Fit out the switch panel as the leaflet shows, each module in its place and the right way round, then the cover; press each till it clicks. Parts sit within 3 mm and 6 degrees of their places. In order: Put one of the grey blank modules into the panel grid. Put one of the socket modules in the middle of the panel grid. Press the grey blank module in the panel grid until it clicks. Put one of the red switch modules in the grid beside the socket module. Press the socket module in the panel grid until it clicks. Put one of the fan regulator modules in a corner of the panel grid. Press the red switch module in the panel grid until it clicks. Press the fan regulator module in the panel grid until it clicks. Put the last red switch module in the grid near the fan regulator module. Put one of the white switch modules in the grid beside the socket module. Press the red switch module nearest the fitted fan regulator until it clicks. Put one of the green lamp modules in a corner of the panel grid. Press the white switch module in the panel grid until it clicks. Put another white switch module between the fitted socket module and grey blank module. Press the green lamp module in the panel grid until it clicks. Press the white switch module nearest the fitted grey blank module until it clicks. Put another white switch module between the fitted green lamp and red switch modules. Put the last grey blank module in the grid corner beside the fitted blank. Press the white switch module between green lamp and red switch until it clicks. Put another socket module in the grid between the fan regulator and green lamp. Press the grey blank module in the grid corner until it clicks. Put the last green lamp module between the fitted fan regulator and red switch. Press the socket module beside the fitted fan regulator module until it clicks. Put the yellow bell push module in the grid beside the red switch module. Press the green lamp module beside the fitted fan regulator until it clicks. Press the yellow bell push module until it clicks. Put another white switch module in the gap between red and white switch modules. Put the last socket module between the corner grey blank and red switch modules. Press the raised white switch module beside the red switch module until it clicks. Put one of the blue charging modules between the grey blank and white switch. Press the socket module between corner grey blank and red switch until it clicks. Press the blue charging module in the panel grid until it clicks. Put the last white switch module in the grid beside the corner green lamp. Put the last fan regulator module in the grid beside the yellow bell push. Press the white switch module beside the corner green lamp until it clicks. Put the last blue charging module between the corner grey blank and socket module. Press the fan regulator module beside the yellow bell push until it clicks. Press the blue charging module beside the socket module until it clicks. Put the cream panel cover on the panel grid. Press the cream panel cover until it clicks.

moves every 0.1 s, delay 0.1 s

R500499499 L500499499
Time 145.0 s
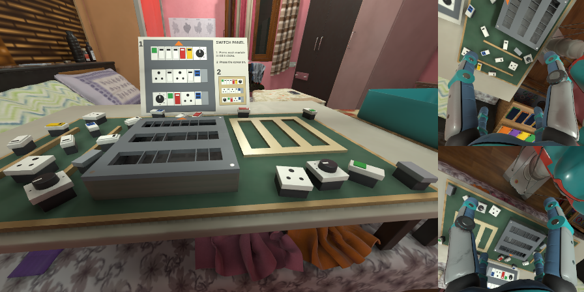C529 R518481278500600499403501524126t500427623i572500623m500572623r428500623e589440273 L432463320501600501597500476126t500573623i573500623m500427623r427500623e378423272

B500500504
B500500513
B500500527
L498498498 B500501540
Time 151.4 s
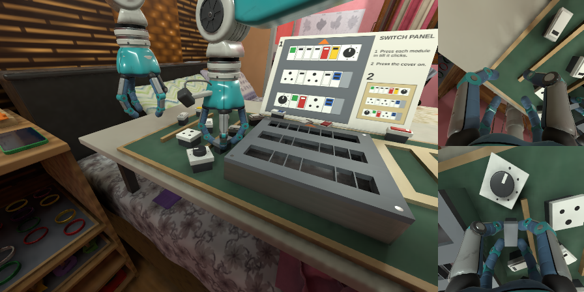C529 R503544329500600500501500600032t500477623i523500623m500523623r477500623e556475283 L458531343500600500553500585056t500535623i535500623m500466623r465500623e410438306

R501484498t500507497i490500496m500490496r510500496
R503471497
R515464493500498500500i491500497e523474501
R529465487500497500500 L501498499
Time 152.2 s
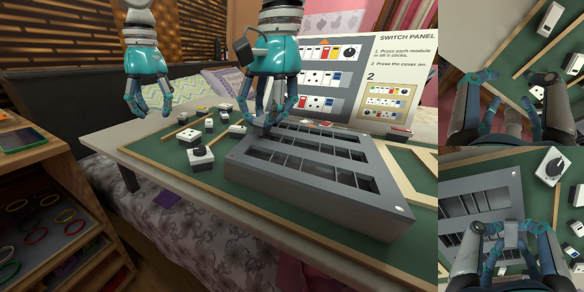C529 R525529319500600501492499600030t500478622i522500622m500522622r478500622e581463281 L464530342500600500553500585056t500535623i535500623m500465623r465500623e413438307

R560499472499491500500i486500494m500486494e558492474 L545507489
R558499473500492499500t500507497i489500495m500489495r512500495 L534513491
R548499478500494499500t500506497i491500496m500491496r510500496 L518510495
R535498484t500507497i489500495m500489496r512500495 L506503498
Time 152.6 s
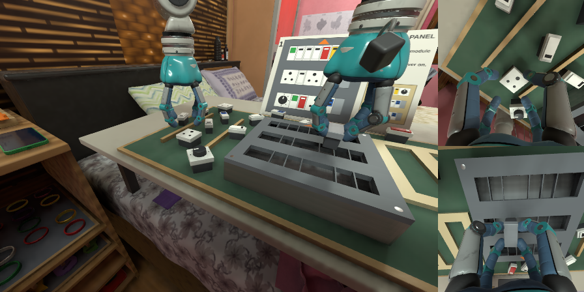C529 R551529308500600501479499598030t500478622i521500622m500521622r478500622e607460270 L482535338499600500553501585056t500535623i535500623m500465623r465500623e428440310

R519498491499499500500t500506497i490500496m500490496r510500496 L500500499
R507499497t500506498i491500497m500491497
hold
hold
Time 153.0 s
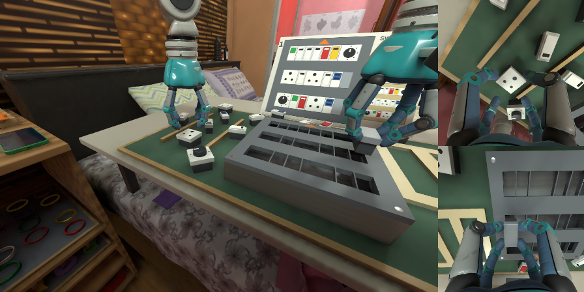C529 R558529304500600500477500597030t500478622i522500622m500522622r478500622e616460263 L483535338500600500553500585056t500535623i535500623m500465623r465500623e429441311

hold
R500503498500499500500 L500499498500499500500
R501507498 L500501497
R501507499500499500500 L501502496
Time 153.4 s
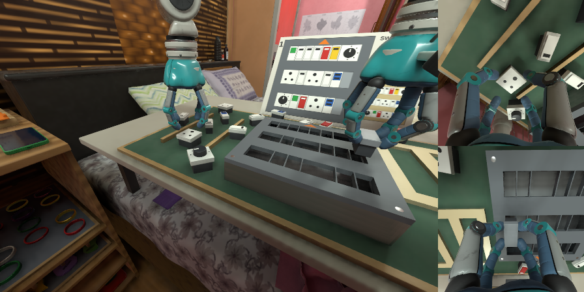C529 R558530304500600500476500597030t500478622i522500622m500522622r478500622e616461263 L483536338500600500552500585056t500535623i535500623m500465623r465500623e429441311

R500506499t500504498i493500497m500493497r507500497 L501503496
R499505499t500501499i498500499m500498499r502500499 L500505497
R499503499t500499500i501500500m500501500r499500500 L500507497
R500501499t500498500i502500500m500502500r498500500 L500507498
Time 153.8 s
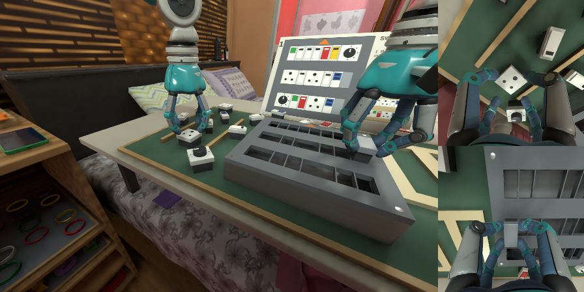C529 R558533304500600500476500597032t500477622i522500622m500522622r477500622e616463264 L483538336500600500552500585056t500535623i535500623m500465623r465500623e430442311

R500500499t500497500i503500500m500503500r497500500 L500507499
Rt500496500i504500500m500504500r496500500 L500507499
R500497499t500494500i507500500m500507500r494500500 L499506499
R500490499t500496501 L499504500
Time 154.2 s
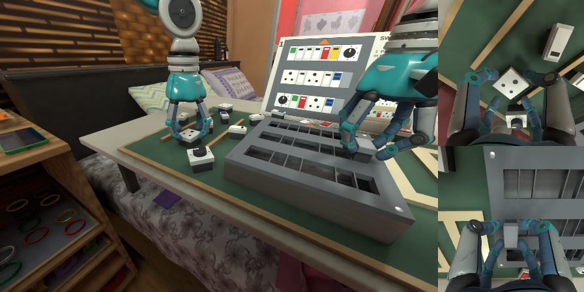C529 R558534304500600500476500597039t500473622i526500623m500526623r474500622e616463264 L483542336500600500552500585056t500535623i535500623m500465623r465500623e431444312

R499484499t500503501i496500501m500497501r503500501 L500503500t500495500i496500500m500504500r504500500
R499486499t500511501i489500501m500489501r510500501 L500502499t500492500i492500500m500508500r508500500
R500493499t500512500r511500500 Lt500496499i494500499m500506499r506500499
Rt500513500i487500500m500487500r513500500 Lt500497500i498500500m500502500r502500500
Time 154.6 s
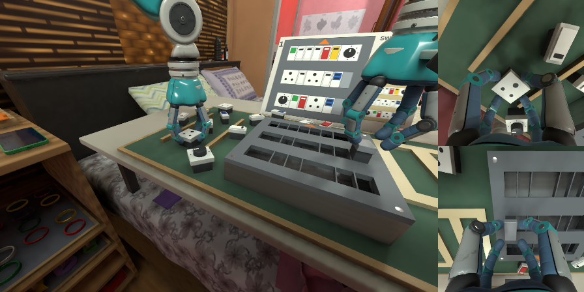C529 R558529304500600500476500597032t500477624i523500624m500524624r476500624e616461263 L483544336500600500552500585046t500529623i530500623m500470623r470500623e431445312

Ri492500499 L500499499t500495500i496500500m500504500r504500500
R499499500501500499500t500505498i492500497m500492497r507500497 Lt500496500
R499500500t500503499i496500499m500496499r504500499 L500499499t500501500i496500500m500499500r504500500
R499504499500500500500t500503499i497500499m500496499r504500499 Lt500496498i495500498m500506498r504500498
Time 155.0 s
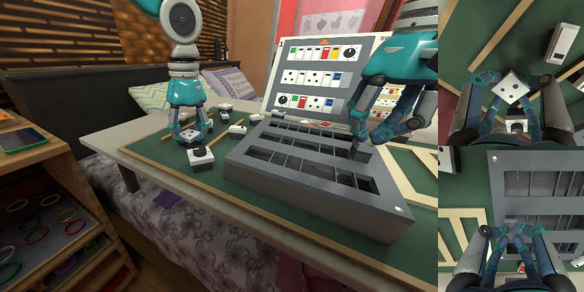C529 R558529304500600500476500597011t500488622i513500622m500513622r487500622e616461263 L483544336500600500552500585042t500527624i528500623m500472623r473500623e431445312

R500509499t500506497i492500496m500491496r508500496 Lt500491497i489500496m500512496r510500496
R500511499t500501501i499500501m500498501r501500501 Lt500487495i483500493m500517493r516500493
R500512499t500500501i499500500m500499500r501500500e498503502 Li484500494r515500494
R500514499t500503499i494500497m500495497r506500497e498505502 Lm500516494e502498499
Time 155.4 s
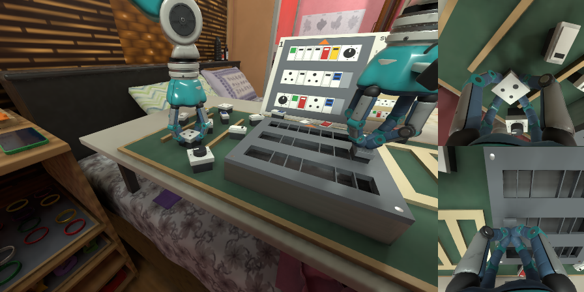C529 R558533304500600500476500597003t500492622i509500622m500508622r491500621e616462264 L483544336500600500552500585040t500526623i527500623m500473622r474500622e431445312

R500513499t500508495i487500492m500487492r513500492 L500497499
R501513499i487500493 L502493500
Rt500506497 L502489500
Rr511500494 L501491500
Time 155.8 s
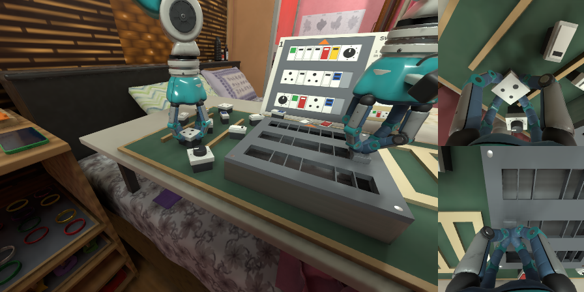C529 R558535305500600501476499597000t500494620i507500620m500506620r493500620e615463264 L483542336500600500552500585040t500526623i527500623m500473622r474500622e432444312

hold
hold
hold
hold
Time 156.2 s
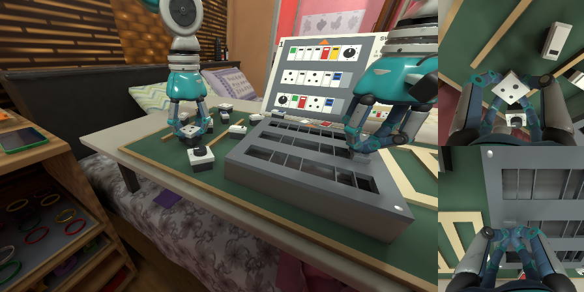C529 R558535305500600501476499597000t500494620i507500620m500506620r493500620e615463264 L483541336500600500552500585040t500526623i527500623m500473622r474500622e432443312

L501499501
L501499502
hold
hold
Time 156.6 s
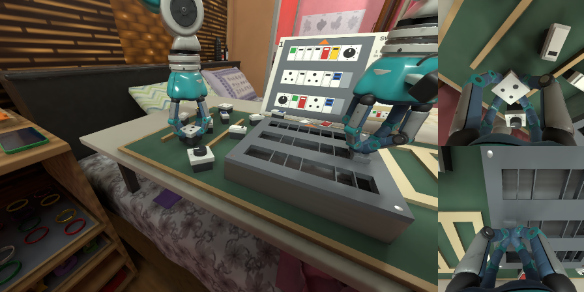C529 R558535305500600501476499597000t500494620i507500620m500506620r493500620e615463264 L484541336500600500552500585040t500526623i527500623m500473622r474500622e432443312

R501511499
R501514499 L501500500
R501515499 L501500500
hold
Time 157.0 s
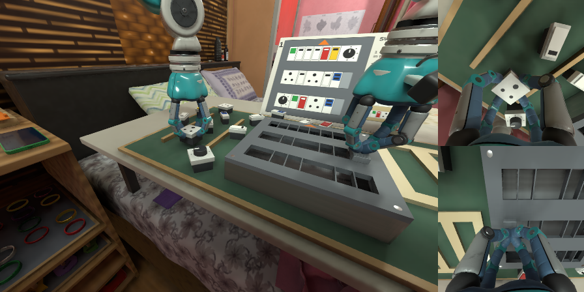C529 R558535305500600501476499597000t500494620i507500620m500506620r493500620e616463265 L484541336500600500552500585040t500526623i527500623m500473622r474500622e432443312

Le495503501
Le491508503
R501514500i489500494m500489494 Le490510503
R501501499t500501500i494500497m500495497r506500497 L502492500
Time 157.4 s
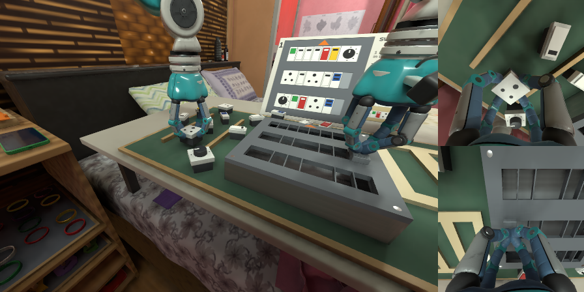C529 R558535305500600501476499597000t500494620i507500620m500506620r493500620e616463265 L484541336500600500552500585040t500526623i527500623m500473622r474500622e430445313

R501485499t500489502i508500501m500509501r492500501 L505483499500500500500
R507481503500506500500t500479503i520500503m500521503r480500503 L515476495
R514487507501513500500t500479503i521500503m500522503r479500503 L523474489
R529496517500525500500t500487501i516500502m500516502r484500502 L530478487
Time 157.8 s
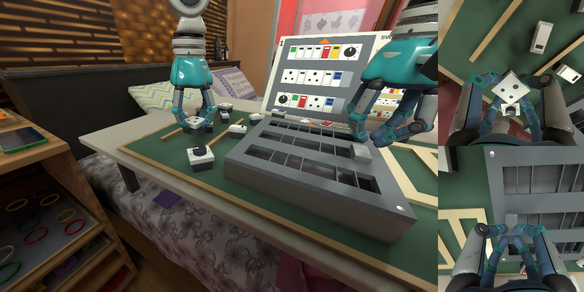C529 R560530305500600500482500598024t500480623i518500622m500517622r482500622e616461263 L488533335500600500552500585040t500526623i527500623m500473622r474500622e430443312

R542499526500536501500e509498491 L533485487
R550499530500543501500 L536492487
R553497531501546500500t500499500 L539496485
R554498532500547500500 L548498481
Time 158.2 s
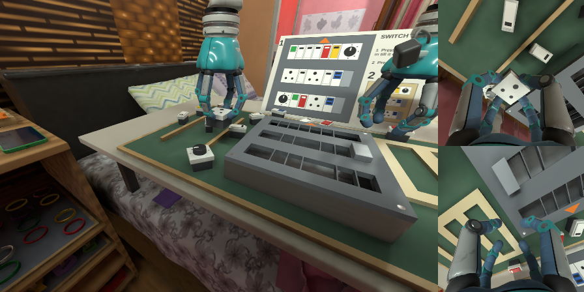C529 R579529317500600500538500592044t500471623i529500623m500529623r471500623e620460260 L503528329500600500552500585040t500526623i527500623m500473622r474500622e440440310

R553499532500546500500 L556499478
R552498532501545500500 L560499477501500499500
R552499531501545500500e488507513 L560498476
R544506526501538500500e484510515 L551498479
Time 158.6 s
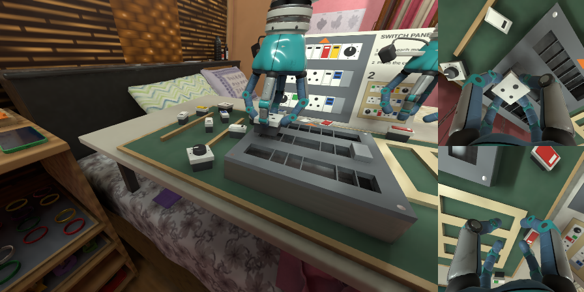C529 R603529332500600500589500545045t500471623i529500623m500529623r471500623e619463261 L528528319500600500552500585040t500526623i527500623m500473622r474500622e460444306

R533513520501529500500 L538499484
R518512511500517499500 L522500491
R507504504500506499500 L509498497
hold
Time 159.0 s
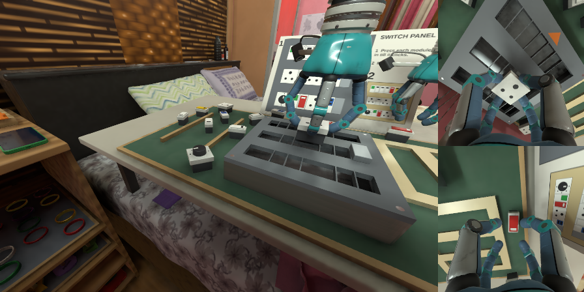C529 R615534339500600500600500510045t500471623i529500623m500529623r471500623e612469267 L542528314500600500552500585040t500526623i527500623m500473622r474500622e475450300

hold
hold
hold
hold
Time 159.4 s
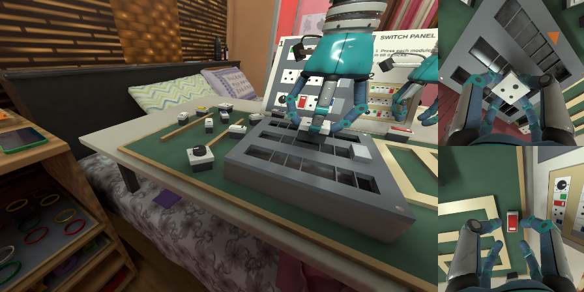C529 R615534339500600500600500510045t500471623i529500623m500529623r471500623e612469268 L542528314500600500552500585040t500526623i527500623m500473622r474500622e475450300

L499499498
L499498498
L499498498
hold
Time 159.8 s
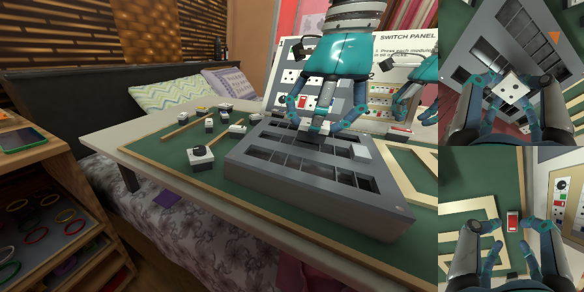C529 R615534339500600500600500510045t500471623i529500623m500529623r471500623e612469268 L542528314500600500552500585040t500526623i527500623m500473622r474500622e475450300

hold
hold
R500500500 L499499501
R500501501 L499500502500499500500
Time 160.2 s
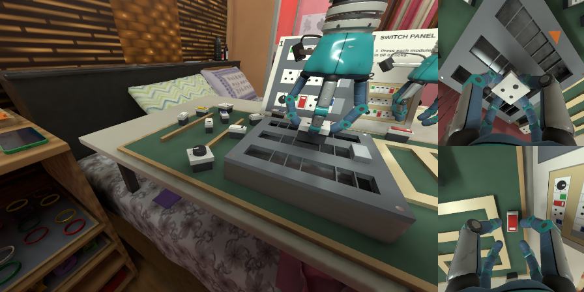C529 R615534339500600500600500510045t500471623i529500623m500529623r471500623e612469268 L542528313500600500552500585040t500526623i527500623m500473622r474500622e475450300

R499501501 L500503502
R499501501 L500506501
R500502500 L500507500
R500504500 L500506499
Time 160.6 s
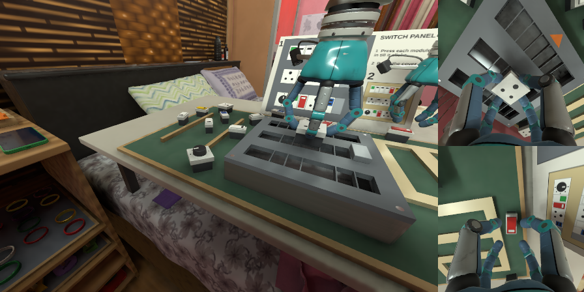C529 R615536340500600500600500510045t500471623i529500623m500529623r471500623e610470269 L542530315500600500551500586040t500526623i527500623m500473622r474500622e475451300

R500506501 L500507499
R500506501 L500509499t500492497i488500496m500512496r511500497
R500506500 L500508499t500497499i496500499m500504499r504500499
R500506499 L500505499t500501500i501500500m500499500r499500500
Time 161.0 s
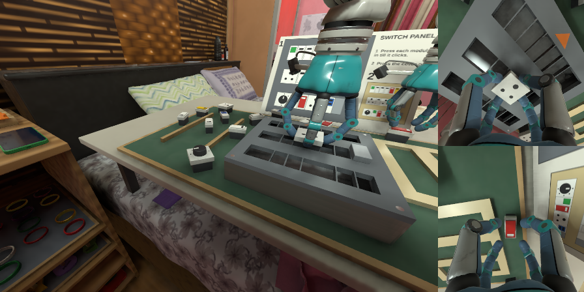C529 R615539341500600500600500510045t500471623i529500623m500529623r471500623e609472269 L542534314500600500551500586040t500526623i527500623m500473622r474500622e476454300

R500506499 L500502499t500502500i502500500m500498500r498500500
R500506499 Lt500503500i503500500m500497500r497500500
R500505499 Lt500504500i504500500m500496500r496500500
R500503499 L500496500t500505500i504500500m500496500r495500500
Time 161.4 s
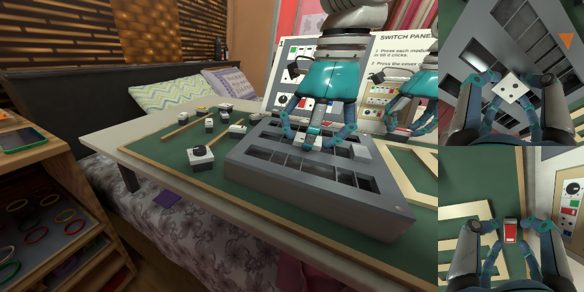C529 R615542341500600500600500510045t500471623i529500623m500529623r471500623e609474270 L542536314500600500551500586046t500529623i530500623m500470623r471500623e476455300

R499502499 L499485499
R499501499t500504500i496500500m500496500r504500500 L499476499t500496500i496500500m500504500r504500500
R500500499t500505500i495500500m500495500r505500500 L500481499t500489500i488500500m500511500r511500500
Rt500505500i495500500m500495500r505500500 L500492498t500489500m500511500
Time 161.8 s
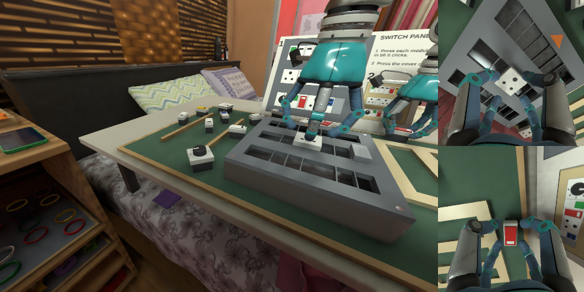C529 R615543341500600500600500510041t500473623i528500623m500527623r472500623e609475270 L542529315501600500551500586048t500531623i531500623m500469623r470500623e475451300

R500500500t500505500i495500500m500495500r505500500 L500497499t500488500i488500500m500511500r511500500
Rt500503500i497500500m500497500r503500500 L500498499t500498499i496500499m500503499r503500499
Rt500504498i493500497m500493497r507500497 L500499498t500494498i491500497m500509497r509500497
Rt500508496i488500494m500487494r513500494 L500500498t500499500i499500500m500502500r502500500
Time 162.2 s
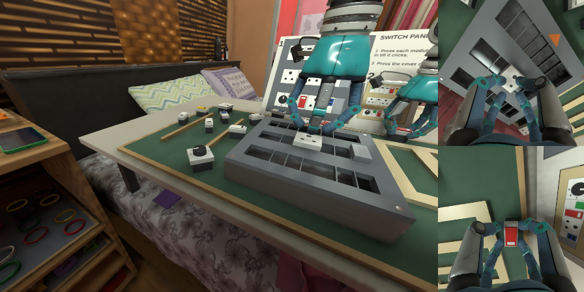C529 R615544341500600500600500510033t500477623i524500624m500524624r476500623e608476270 L542528314500600500551500586027t500520623i519500623m500479622r480500622e475451300

Rt500509496i486500494m500486494r514500494 L500504499t500496499i495500498m500505499r505500499
Rt500506497i490500496m500490496r510500496 L500508499t500494497i491500496m500509496r508500496
Rt500506498m500491497 L500511499t500501501i501500501m500499501r499500501
L500513499t500499500i497500499m500503499r503500499
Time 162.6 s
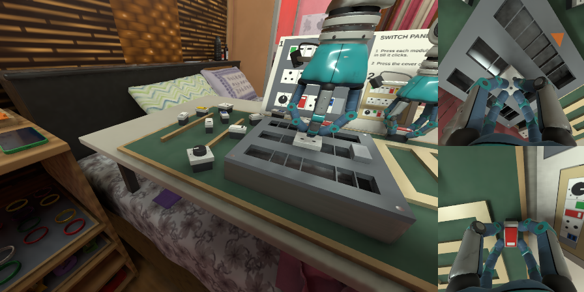C529 R615544341500600500600500510030t500478622i522500622m500521622r478500622e608476270 L542531314500600500551500586014t500514620i512500620m500487620r487500620e476452300

L499515499t500502502i505500503m500496503r496500503
R499497499 L499518499500500501500t500500501i499500500m500501500r501500500
R499492499 L499518499t500496498i493500497m500507497r506500497
R499487500500498501500 L499518499t500493497i488500494m500512495r511500495
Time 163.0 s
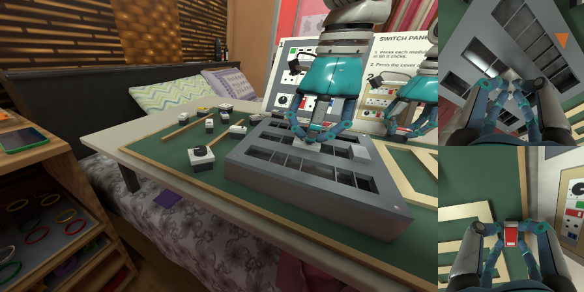C529 R615543341501600500600499510030t500478622i522500622m500522622r478500622e609476271 L543534315501600501551499586015t500514621i513500621m500486620r487500621e477454301

R498484501
R495482499500497500500 L497512495t500497500i495500498m500506498
R488480497500490500500 L496497494t500505503i503500501m500498501r497500501
R481480497500484500500 L495483494498500502500t500516505i517500505m500484505r483500505
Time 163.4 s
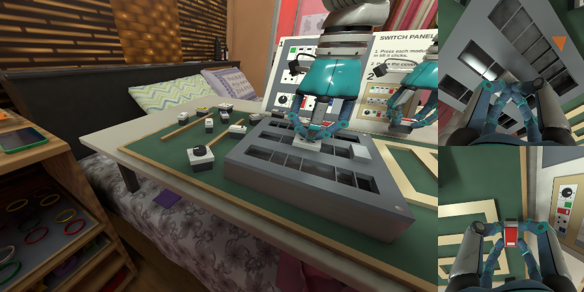C529 R613536340500600500599500515030t500478622i522500622m500522622r478500622e610472269 L543535315501600501551499586004t500510618i506500618m500493618r493500618e477455300

R478479495500482500500e503484498 L490481497500496500500t500523505i527500505m500475505r474500505
R474480494500479500500e502483496 L481489498500492500500t500519503i524500504m500477504r476500504
R459488491500468500500 L464497499500484500500t500511501
R443497489499456499500 L450499500500477500500
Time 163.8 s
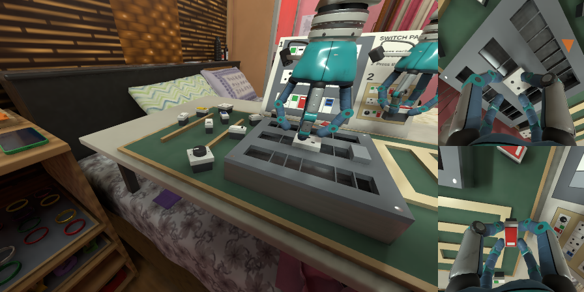C529 R602529338500600500589500546030t500478622i522500622m500522622r478500622e612465267 L536530314500600500543500590048t500532623i530500623m500470623r470500623e472449302

R435498488500450499500 L442498499500471500500
R434498487500449500500 L439498498501468500500m500498500
R436498486500450501500e484499511 L439498498501468500500
R438499487500451501500e479499514 L442500498500470500500
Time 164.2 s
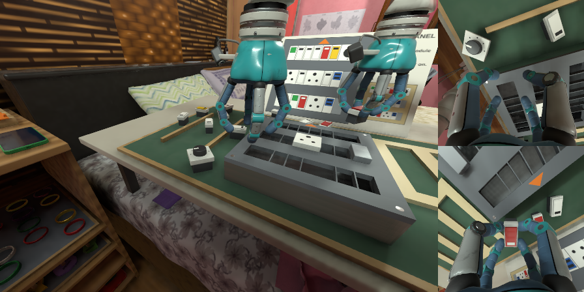C529 R574529333500600500533500594030t500478622i522500622m500522622r478500622e609464269 L511530314500600501500499600055t500534623i534500623m500466623r466500623e454437305

R449499490500459500500e480499512 L453508498500477500500
R462499492500469500500 L466515498500485500500
R480499495500483501500 L482511499500493500500
R493499498500494501500 L494504499500497501500
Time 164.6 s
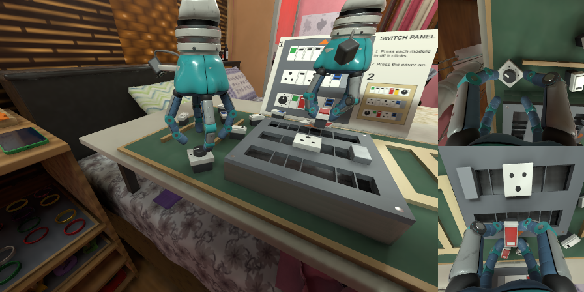C529 R554529329499600500478500597030t500478622i522500622m500522622r478500622e600464274 L492534313501600500469500595056t500534623i534500623m500465623r466500623e441430305

R500498499500499500500 L499500499
hold
R500499499
hold
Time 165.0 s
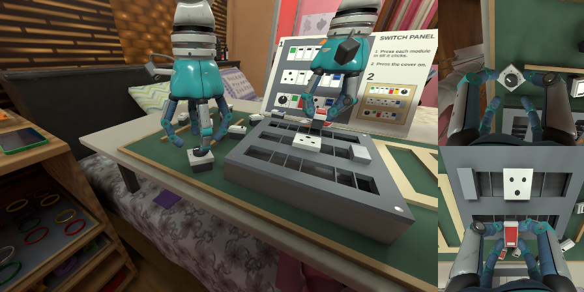C529 R553529329499600499475500597030t500478622i522500622m500522622r478500622e600464275 L492535313500600500468500595056t500534623i534500623m500465623r466500623e440431305

hold
hold
R500503500 L501503499
R501508500t500506497i491499497r509499497 L501507499500501499500
